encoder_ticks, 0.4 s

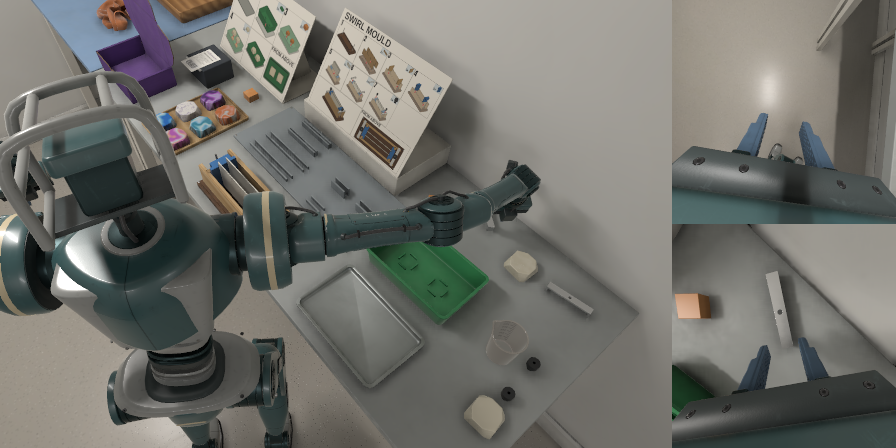R joints 59 91 -88 40 -53 63 -56, 265 -788 49, 25 -1 -97, -6 -100 0, 40. L joints 98 85 -98 130 -108 82 68, 391 365 146, 32 13 -94, 37 -93 0, 45. Torso joints 415. Base. Camera -482 -266 1087, 60 -8 -80, -12 -99 1
2714,3086,1045,2504,1443,2768,1406,40,3163,3010,928,3524,814,2977,2824,45,415,0,0,2048

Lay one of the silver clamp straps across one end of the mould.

2664,3050,1007,2457,1536,2733,1361,40,3163,3010,928,3524,814,2976,2824,45,415,0,0,2048
